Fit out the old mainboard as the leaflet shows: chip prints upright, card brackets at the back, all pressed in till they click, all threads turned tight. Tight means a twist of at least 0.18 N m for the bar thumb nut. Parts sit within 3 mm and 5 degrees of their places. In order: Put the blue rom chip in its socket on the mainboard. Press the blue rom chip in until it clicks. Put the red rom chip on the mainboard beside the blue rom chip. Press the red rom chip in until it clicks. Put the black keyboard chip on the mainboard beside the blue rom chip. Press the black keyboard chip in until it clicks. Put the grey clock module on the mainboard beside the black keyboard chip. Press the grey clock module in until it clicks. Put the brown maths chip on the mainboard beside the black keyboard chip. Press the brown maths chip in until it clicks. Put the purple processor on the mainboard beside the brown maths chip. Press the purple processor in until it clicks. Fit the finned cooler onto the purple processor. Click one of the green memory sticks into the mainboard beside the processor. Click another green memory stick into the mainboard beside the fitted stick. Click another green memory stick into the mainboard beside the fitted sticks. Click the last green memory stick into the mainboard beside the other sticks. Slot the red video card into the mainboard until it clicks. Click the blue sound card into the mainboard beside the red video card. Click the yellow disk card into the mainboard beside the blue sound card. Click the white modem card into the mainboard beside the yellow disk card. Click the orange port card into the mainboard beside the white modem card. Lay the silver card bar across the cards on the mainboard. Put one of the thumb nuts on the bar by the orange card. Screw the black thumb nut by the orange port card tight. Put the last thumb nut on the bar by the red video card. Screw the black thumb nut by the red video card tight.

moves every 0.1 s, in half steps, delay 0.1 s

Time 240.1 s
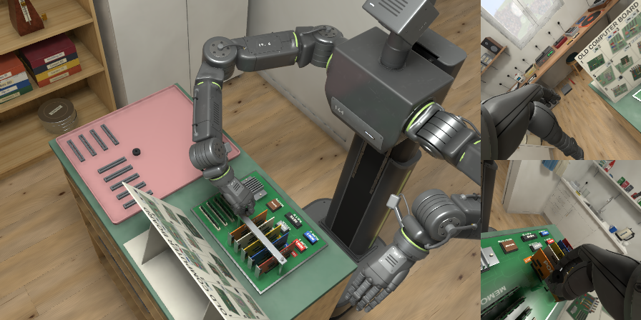C551 R512770428500600500585500447019t512524605i520556605m505555605r491535550l482534546e495711510 L572716351500600500579500561081t513510603i518411604m503410605r489410602l476412586e662692378

hold
hold
hold
hold
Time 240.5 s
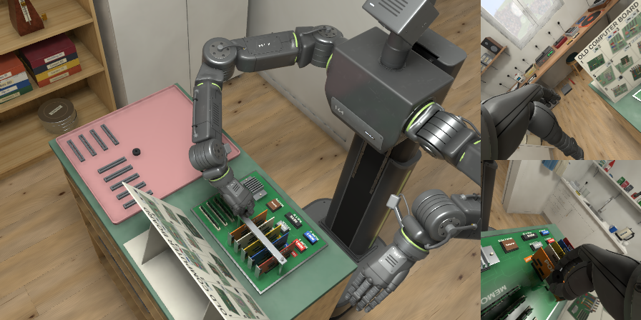C551 R512771428500600500585500447019t512524605i520556605m505555605r491535550l482534546e495712510 L572716351500600500579500561081t513510603i518411604m503410605r489410602l476412586e662692378

hold
R501500504
R500500506
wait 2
Rm500496498l500501499
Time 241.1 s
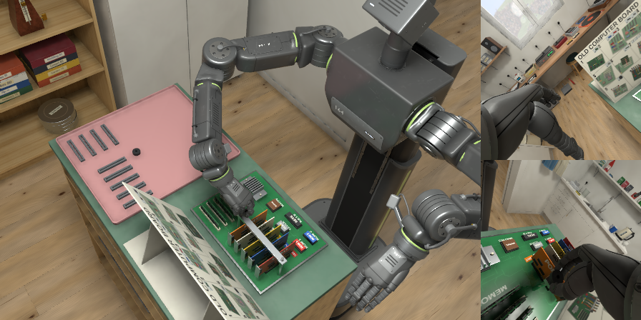C551 R511771428500600500585500447019t512524605i520556605m505555605r491535550l482534546e494712510 L572716351500600500579500561081t513510603i518411604m503410605r489410602l476412586e662692378

hold
hold
R500504503t501514496i499493498m499493497l501500501
R500508503
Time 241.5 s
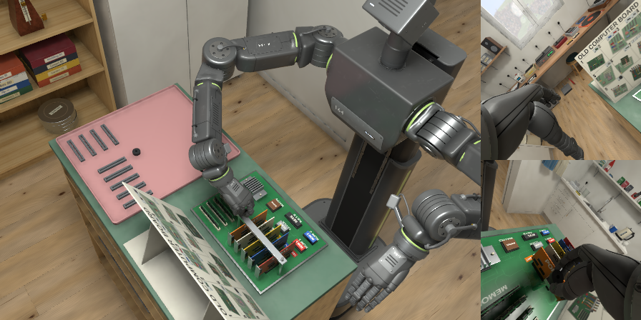C551 R511771428500600500585500447018t512524605i520556605m505555605r491535550l482534545e494712510 L572716351500600500579500561081t513510603i518411604m503410605r489410602l476412586e662692378

Rt500505499i500498500m500498500l500499500
Rt500499500i500501500m501501500l499500499
Rt500498500i500502500m501502500
R501500504t500497500i500502500m500502500
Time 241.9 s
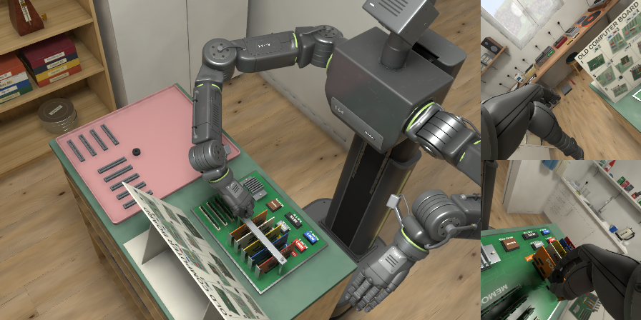C551 R511772428500600500585500447020t512524605i520557605m505556605r491535550l481534545e495712510 L572716351500600500579500561081t513510603i518411604m503410605r489410602l476412586e662692378

Rt500497500i500502500m500502500
Rt500493500i500505500m500506500r500500501l501500501
Rt500489500i500511500m500511500r500500502l501499503
Rt500490500i500509500r500500503
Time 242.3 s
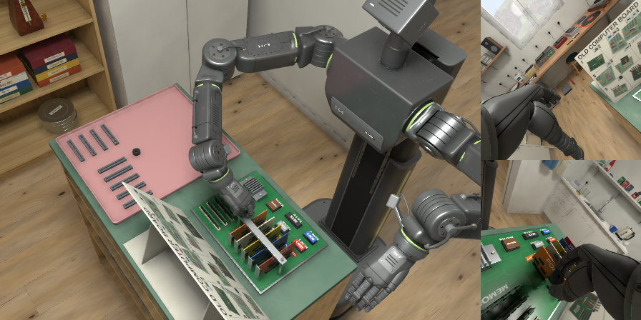C551 R511773428500600500585500447030t512518605i520562605m506561605r491535550l481534545e494712510 L571716351500600500579500561081t513510603i518411604m503410605r489410602l476412586e662692378

Ri500505500r500500502l500500502
Rr500500502l500500501
Rt501499500l500500501
R504500502l500500501
R516502494r500500501l500500501
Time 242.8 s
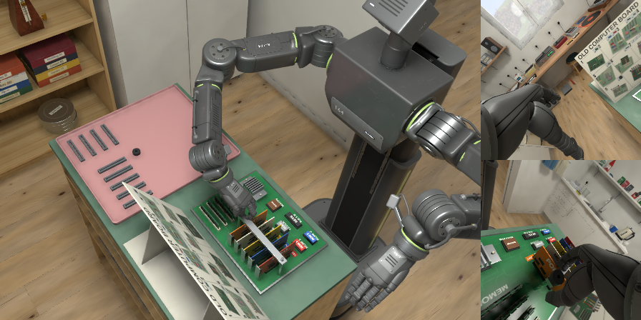C551 R511773428500600500585500447046t512510605i520569605m505568605r491535553l482533548e495712510 L572716351500600500579500561081t513510603i518411604m503410605r489410602l476412586e662692378

R530504489
R537502494l501500501
R538500504r500499501
R536500508e498492501
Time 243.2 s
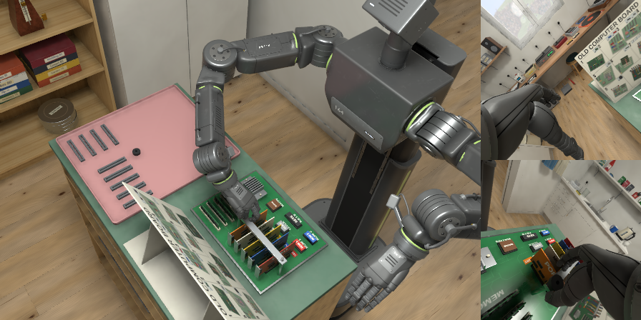C551 R515773426500600500585500447048t512508605i520569605m505568605r491535554l482533549e495712509 L572716351500600500579500561081t513510603i518411604m503410605r489410602l476412586e662692378

R537500505t501505500l500499501e502492496
R533498492t500506500r500499501e504494486
R530498482t500508500e507500475
R519498473t499509500e509504468
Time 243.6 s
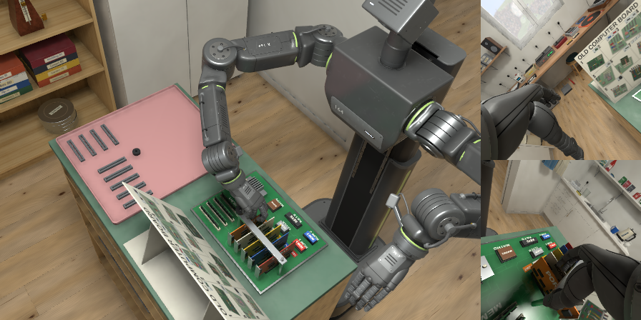C551 R520773427500600500585500447051t514505605i520569605m505568605r492534556l482532550e495711508 L571716351500600500579500561081t513510603i518411604m503410605r489410602l476412586e662692378

R508500469t497509499e509506468
R492500470t495507499e510506470
R480500475t493503499
R470500487t493499500
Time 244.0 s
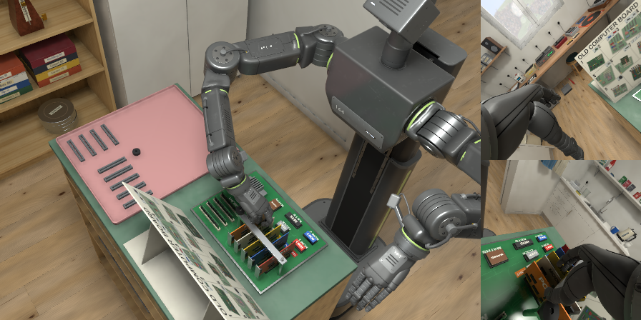C551 R522773422500600500584500446040t516516604i520569605m505568605r492533556l482532550e497712504 L572716351500600500579500561081t513510603i518411604m503410605r489410602l476412586e662692378

R466500501t494496500
R468500515t497494501
R474500525t500492501
R484500533t502491501
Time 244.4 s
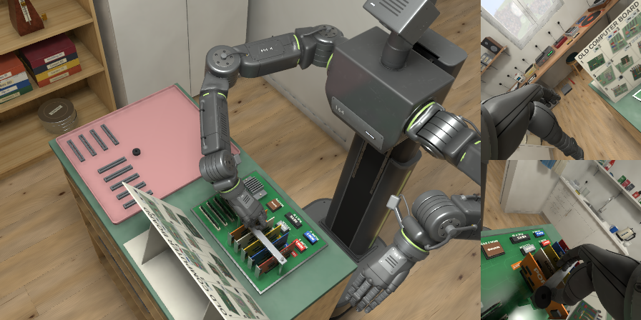C551 R517773421500600500585500447039t508517604i520569605m505568605r492533556l482532550e496713504 L572716351500600500579500561081t513510603i518411604m503410605r489410602l476412586e662692378

R495500537t504491501
R508500533t506492501
R521498530t509495501
R530498519t509499500
